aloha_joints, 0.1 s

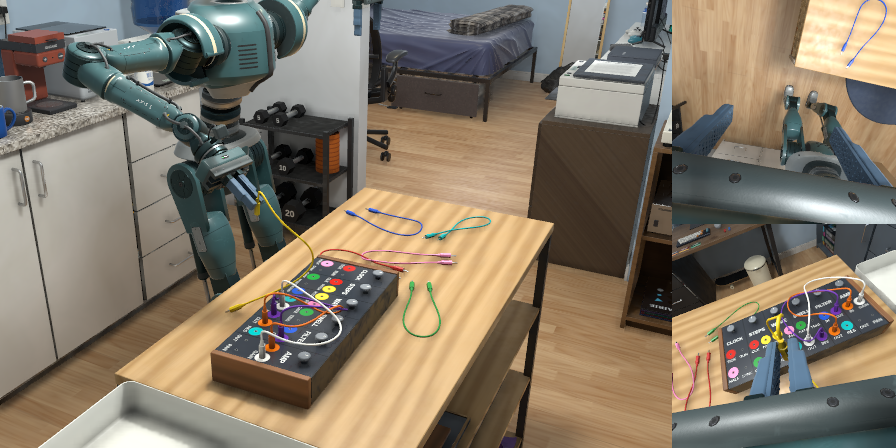R joints 56 99 -76 103 55 -18 42, 480 -554 1050, 81 -10 -57, -14 -99 -2, 11. L joints -21 126 52 116 -49 96 -129, 331 251 1273, 0 0 -100, 0 -100 0, 110. Torso joints 483. Base. Camera 1294 -1695 1621, -44 80 -41, 88 48 1
[-0.359, 2.197, 0.908, 2.018, -0.847, 1.676, -2.259, 1.00, 0.971, 1.723, -1.335, 1.801, 0.968, -0.306, 0.731, 0.10, 0.483, 0.000, 0.000, 0.000]

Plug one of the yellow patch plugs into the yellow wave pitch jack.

[-0.359, 2.197, 0.908, 2.018, -0.846, 1.677, -2.260, 1.00, 0.932, 1.511, -1.244, 1.528, 1.369, -0.321, 0.234, 0.01, 0.483, 0.000, 0.000, 0.000]
